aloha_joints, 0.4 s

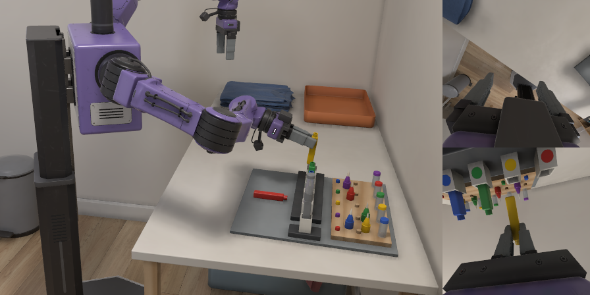R joints 71 56 90 118 -34 111 -116, 588 -288 962, 81 -48 -32, 51 86 0, 17. L joints 143 43 47 97 -22 -103 70, 502 242 1102, 0 0 -100, 0 -100 0, 94. Torso joints 734. Base. Camera -106 -1523 1506, 30 87 -38, 95 -31 4
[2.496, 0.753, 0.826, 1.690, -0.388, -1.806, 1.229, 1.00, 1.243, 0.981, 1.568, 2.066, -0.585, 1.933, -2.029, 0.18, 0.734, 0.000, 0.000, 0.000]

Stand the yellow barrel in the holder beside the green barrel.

[2.497, 0.752, 0.827, 1.687, -0.385, -1.809, 1.229, 1.00, 1.208, 0.908, 1.500, 1.980, -0.729, 1.941, -1.960, 0.00, 0.734, 0.000, 0.000, 0.000]
